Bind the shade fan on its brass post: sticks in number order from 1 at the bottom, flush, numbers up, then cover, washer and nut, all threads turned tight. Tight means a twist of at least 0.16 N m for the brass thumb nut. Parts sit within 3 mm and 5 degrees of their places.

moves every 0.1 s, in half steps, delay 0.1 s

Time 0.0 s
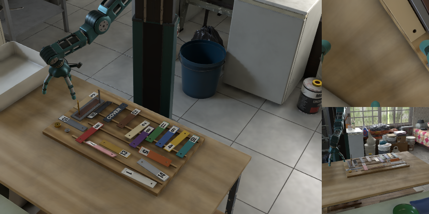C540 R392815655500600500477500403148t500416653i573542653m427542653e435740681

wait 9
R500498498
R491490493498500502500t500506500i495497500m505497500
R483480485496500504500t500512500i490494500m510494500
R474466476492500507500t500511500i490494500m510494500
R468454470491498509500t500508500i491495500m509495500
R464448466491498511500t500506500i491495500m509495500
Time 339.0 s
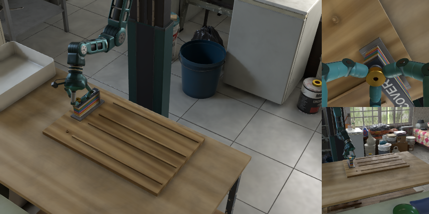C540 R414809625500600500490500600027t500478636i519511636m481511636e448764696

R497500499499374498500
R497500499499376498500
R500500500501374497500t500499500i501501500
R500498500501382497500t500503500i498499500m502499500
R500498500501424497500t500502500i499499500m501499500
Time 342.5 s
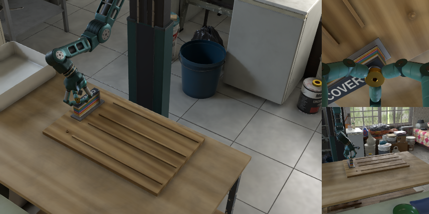C540 R414809625501600500401501513023t500480636i517510636m483510635e435751680

R500500500501574502500
R501500502501610502500
R503500501500624500500
R503500501500626500500t500504498m505497497
R503502501498626501500i495497497m506496497
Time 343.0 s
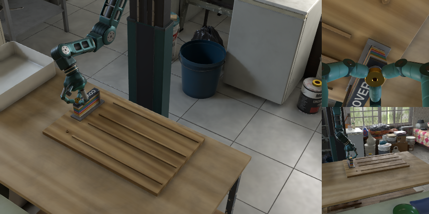C540 R414809625500600500438500578023t500480636i517510636m483510636e443761692

R502502499499624503500m506496496
R504500499501624502500t500504498
R504500499499598503500t500502499i497498499m503498499
R501500497499552503500t500501500i499500500m500500501
R500500500501490502500t500499500i501500500m499501500
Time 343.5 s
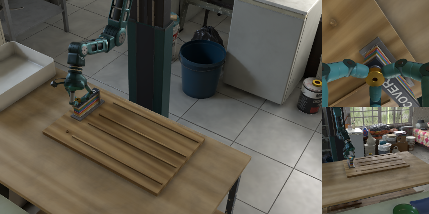C540 R415809625500600499530501595023t500480636i517510636m483510636e452766698

R499502503502430499500t500498500i502501500
R499502503502390499500t500497499m498501499
R498502501500376500500i502501500
R497500499499374498500
R497498499499374498500
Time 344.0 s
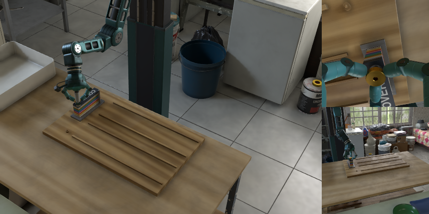C540 R414810625499600500458500591029t500477635i519511636m481511636e444761693

R497498497499374498500
R497500499500376500500t500500501
R499498498501402497500t500502501i499499500m501500501
R500498500501448497500t500503500i497498499m502499499
Rt500502500i498499500m501499500
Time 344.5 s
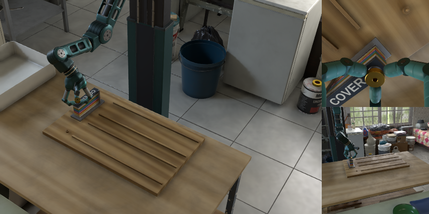C540 R414809624501600500401501516028t500478636i519511636m481511636e435751681

hold
R500500500501528502500t500502499i497498499m503498499
R500500500501574502500i497498498
R501502502500610500500
R503500501498624501500t500502499m503498499
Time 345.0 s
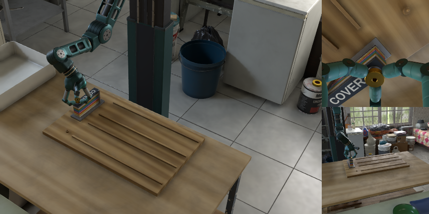C540 R414809625500600500410500544024t500479636i517510636m482510636e439756687

R503500501498624501500t500503499i497498499m504498498
R504500501500626500500i497498498
R504500499500624500500t500504498i496498497m504497497
R504502499501626502500i495497497m505497497
R502500499499598503500t500502499i498499499m503498499
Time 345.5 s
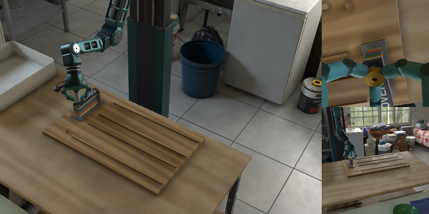C540 R414809625501600500499500600022t500480636i516509635m483510635e450765697

R501500497499552503500t500499500i500500501m500500501
R500500500501490502500i501501500m499501500
R498502501501430502500t500498500i502501500m498501500
R496502501500390500500t500498500i502501500m498501499
R498500501500376500500
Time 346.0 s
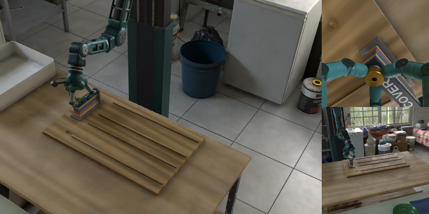C540 R414810625500600500501500600027t500477636i518511636m482511636e449764696

R497498499500374500500
R497500499499374498500i501501500m499501500
R497498499499374498500
R499498498501374497500m499500501
R499498498501402497500t500504500i497498500m503498501
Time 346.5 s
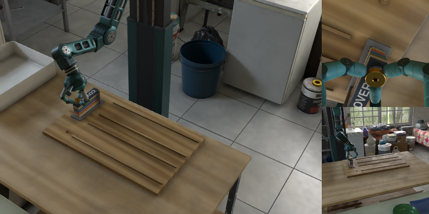C540 R414810625500600499411500546030t500477636i520511636m480511635e437754684

R499498498502448499500
Rt500501500i499499500m501499500
R501500502500498500500t500502499i497498498m503498498
Rt500504497i495497496m506497495
Rt500505497i494497496
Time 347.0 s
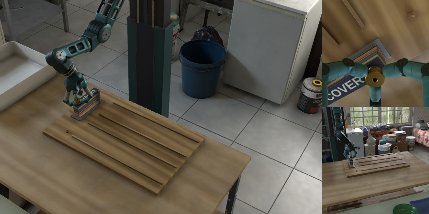C540 R414810625500600500401500513024t500480636i518510636m482510636e435751680

Rt500502499i497498498m503498498
R500498500m502499499
R500498500500508500500
R500498500501550502500
R501500502501594502500
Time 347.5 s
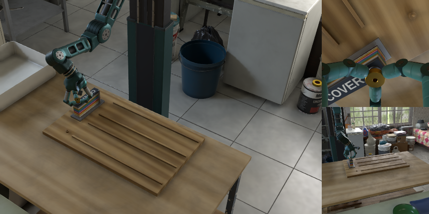C540 R414810625501600500402501518023t500480635i517510635m482510635e436752682

R501500502500620500500m503498498
R501500502498626501500t500503499i496498498m504498498
R503500501498624501500t500503498m505497497
R504500501499626503500i495497497
R504500501501626502500
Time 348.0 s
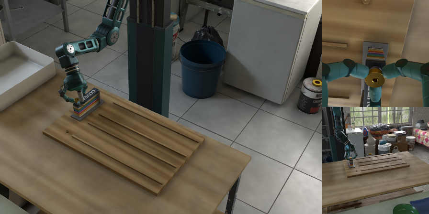C540 R414810625501600500466500594023t500480635i517510635m483510635e447763695

R502500499499616503500i496498498m503498498
R502500499499576503500t500501500i499499500m501499500
R500500500499524503500t500499500i501500500m499500500
R500500500501458502500t500499500i501501500m499501500
R499502503502406499500t500498500i502501500m498501500
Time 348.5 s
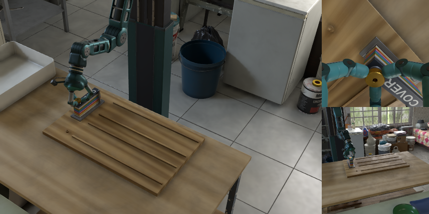C540 R415810625500600499528501596025t500479636i518510635m482510636e452765698

R498500501502380499500m499501500
R496500499499374498500
R497498499499374498500
R497500499499376498500
R497498499499374498500t500499500
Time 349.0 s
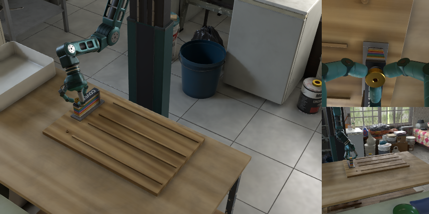C540 R414810625500600500431500572028t500478636i519511636m481511636e440758689

R497498499499382498500t500503501i499499501m502499501
R499498498499424498500t500501500i499500500m501499500
R502500499502470499500t500503499i497498498m504498498
Rt500504497i495497497m505497496
R500498500500508500500t500502499i498499499m503498498
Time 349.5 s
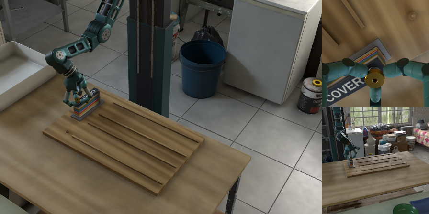C540 R414810625500600500401500513025t500479636i518510635m482510636e435751680

R498500501500550500500
R498500501501594502500t500502500i499499500
R501500502501620502500t500503499i498499499m504498498
R503500501498626501500i497498499
R503500501498626501500t500504498i496498498m505497497
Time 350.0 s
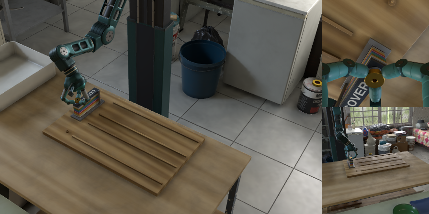C540 R414810625500600501430500571023t500480636i517510635m482510636e442760691

R503500501500624500500m506497497
R504500501500624500500
R504500499499618503500t500503498i497498498m504498498
R504500499499576503500t500501499i499499499m501499499
R502500499499524503500t500499500i501500500m499500500
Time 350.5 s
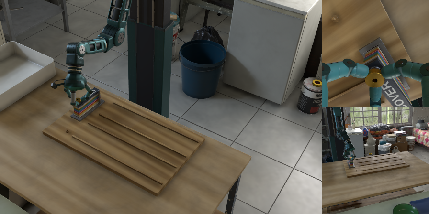C540 R414810625501600500527500596023t500480636i516509635m483510636e452766698

R500500500501458502500t500499500i501501500m499501500
R499502503503406501500t500498500i502501500m498501500
R498502501502378499500
R497500499499374498500t500499500
R497498499499374498500i501500500
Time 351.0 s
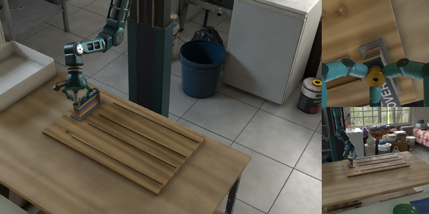C540 R414810625500600500468500595028t500478636i519511635m480511636e445762694

R497498499499376498500
R497498499499376498500t500499500
R497498499501382497500t500503500i499500501m502499500
R500500500502424499500t500501500i500500501m501499500
R502500499500468500500t500503499i497499499m504498498
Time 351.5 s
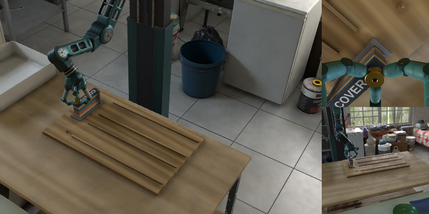C540 R414810625500600500402500519027t500478636i519511636m481511636e436751681

R500500500500494500500t500504498i495497498m505497497
Rt500502499i498499499m503499499
hold
Rt500502499i499499500m503498499
R500498500500508500500t500503499i498499499m504498498
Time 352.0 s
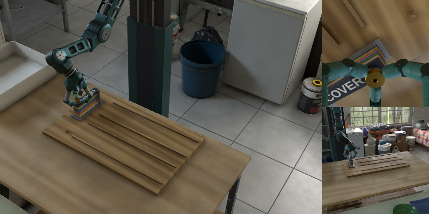C540 R414810625500600500401500513024t500479636i517510635m482510636e435751680

R500500500500550500500t500503498
R500500500501594502500t500504498i497498498m505497497
R501500502500620500500t500504498
R501500502498624501500t500505498i496498498m506496497
R503500501500624500500i495497498
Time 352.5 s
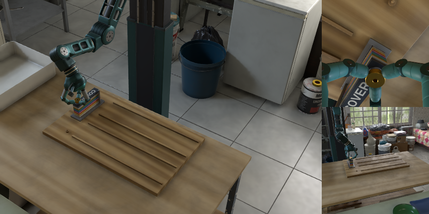C540 R414810625500600500429500571023t500480636i517510635m483510636e442760691

R504500501500626500500m506496496
R504500501501626502500i495497497
R503500501499616503500t500504498i496498498m505497497
R502500499499576503500t500501499i499499499m502499499
R503500501499524503500t500499500i501500500m499500500
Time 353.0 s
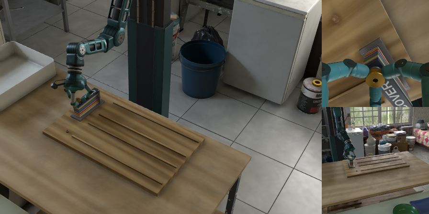C540 R414810625501600499526500596022t500480636i516509635m483510636e452766698

R501500502501458502500t500499500i501501500m499501500
R501502502502406499500t500498500i502501500m498501500
R498502501502380499500t500498500i502501500m498501500
R496500501500374500500
R496498499499374498500
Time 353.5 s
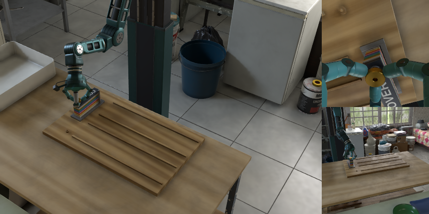C540 R414810625500600500469500595028t500477637i519511635m480511636e445762694

R497498499499374498500
R499500498501374497500t500500499
R500500500501382497500t500504500i499499501m502499500
R500498500501424497500t500502499i499500500m502499499
R500498500500468500500t500504499i497498499m504498498
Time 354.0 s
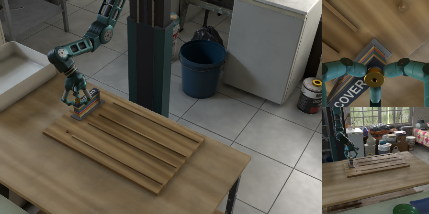C540 R414810625500600500402500519027t500478636i519511636m481511636e436751681

Rt500504497i495497496m506497496
R500498500500510500500t500503498i497498498m504498498
R500500500500552500500t500501499i499499499m502499499
R500500500500594500500t500502499i498499499m503499498
R501500502500620500500
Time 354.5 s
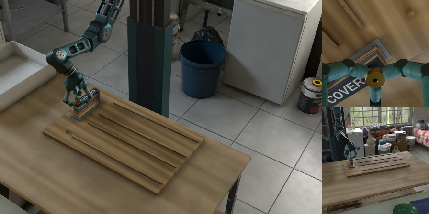C540 R414810625500600500406500535024t500480636i517510635m482510635e438755685

R501498502500626500500
R503500501500626500500t500503498i497498498m504498497
R502500499498624501500i496498498m504497498
R504500499499624503500t500503498
R502498499499616503500
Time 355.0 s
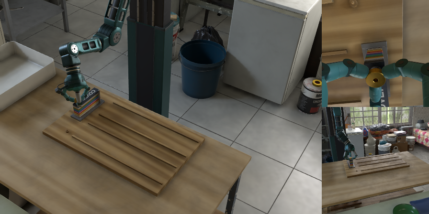C540 R414810625501600500488500599023t500480635i517510635m483510635e449765697

R502498499499576503500t500501499i499499499m501499499
R502500499500526500500t500499500i501500500m499500500
R501500502502458499500t500498500i501501500m499501500
R499500503502406499500t500498500i501501500m498501500
R498500501500380500500
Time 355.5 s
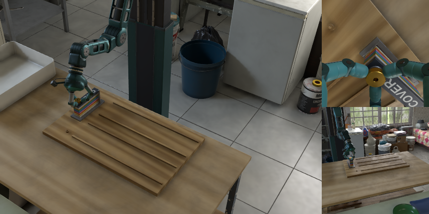C540 R415810625500600500512500599026t500478636i518511635m482510635e450765697

R498500501500374500500
R498500501499374498500
R497500499499374498500
R499500498499374498500
R499498498501382497500t500503501i499499501m501499501
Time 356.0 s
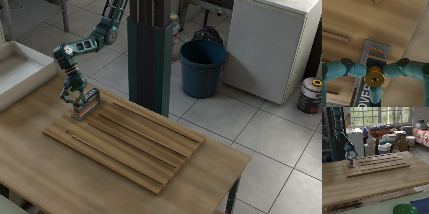C540 R414810625499600499417500555028t500477636i519511635m481511635e438756686

R500498500501424497500t500501500i500500501m500500501
R500498500501468497500t500503499i498499499m503498499
Rt500504498i495497497m505497497
Rt500504498m505497497
Rt500502499i498499499m502499498
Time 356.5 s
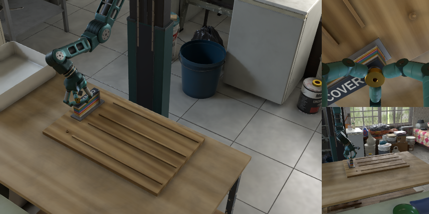C540 R414810625501600500401501512024t500480636i517510635m483510635e435750680

hold
R500498500500508500500
R500500500501550502500t500504499i497498499m504498499
R500500500501594502500
R501500502499620503500
